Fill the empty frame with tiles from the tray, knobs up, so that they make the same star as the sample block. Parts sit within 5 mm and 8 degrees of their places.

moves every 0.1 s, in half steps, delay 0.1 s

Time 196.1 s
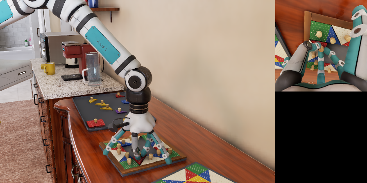C517 R499623471500600500530500596011t500487647i603466637m508511646r492510646l396466636e425495495

R497500495
R497500495
hold
hold
hold
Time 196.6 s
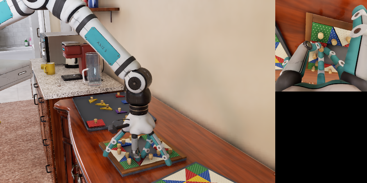C517 R499623470500600500530500595011t500487647i603466637m508511646r492510646l396466636e425495495

R498500499500498500500t500502499m499499499r501499499
R498502499500496500500t500501500m500499500r500499500
R496500499500496500500t500499500m500501500r500501500
Rt500499500m501501500r499501500
Rt500498500
R498500499m501501500r499501500
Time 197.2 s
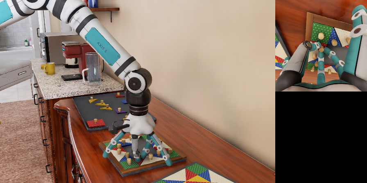C517 R499623470500600500527500596012t500486647i603466637m509512647r492511647l396466636e425496495

Rt500495500i501500500m503504500r497504500l499500500
R498492499t500492500i505499496m505507500r495507500l496498497
R498474499t500491500i507498495m504506500l494498495
R497458503t500495499i507498494l494498495
R495448515501506498500i505498496l495498496
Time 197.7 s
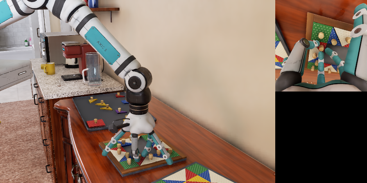C517 R499622470500600500527500596027t500478647i607465634m513518646r488517646l393465634e424494495

R492454535500514500500i503499497l497499497
R489472566500524500500
R488490592500534500500t500500501l498500498
R483498614500540500500l496499496
R480498625500544500500l496499496
